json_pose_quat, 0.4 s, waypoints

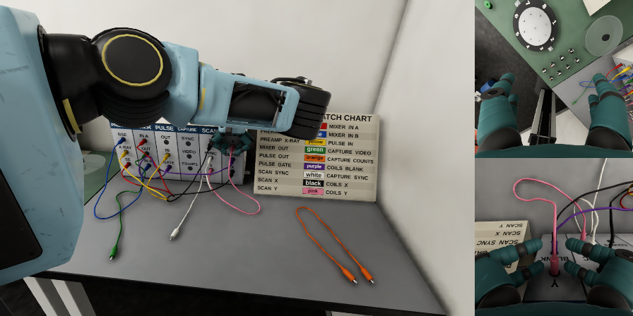R 357 -536 152, 0 0 -100, 57 82 0, 27, tips 19 -21 109, 19 22 109, -19 22 109, -19 -22 109. L 547 106 361, 0 0 -100, 29 -96 0, 112, tips 19 66 131, 19 -66 131, -19 -66 131, -19 66 131. Base. Camera -256 -198 520, 76 -44 -48, -49 -87 3
{"right": {"position": [0.357, -0.536, 0.152], "rotation": [0.002, 0.301, 0.954, 0.001], "gripper": 0.027, "thumb": [0.019, -0.021, 0.109], "index": [0.019, 0.022, 0.109], "middle": [-0.019, 0.022, 0.109], "ring": [-0.019, -0.022, 0.109]}, "left": {"position": [0.547, 0.106, 0.361], "rotation": [0.000, -0.989, -0.148, 0.002], "gripper": 0.112, "thumb": [0.019, 0.066, 0.131], "index": [0.019, -0.066, 0.131], "middle": [-0.019, -0.066, 0.131], "ring": [-0.019, 0.066, 0.131]}, "base": [0.000, 0.000, 0.000]}

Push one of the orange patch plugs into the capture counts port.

{"right": {"position": [0.309, -0.522, 0.172], "rotation": [0.007, 0.397, 0.918, 0.001], "gripper": 0.026, "middle": [-0.019, 0.021, 0.109], "ring": [-0.019, -0.021, 0.109]}}
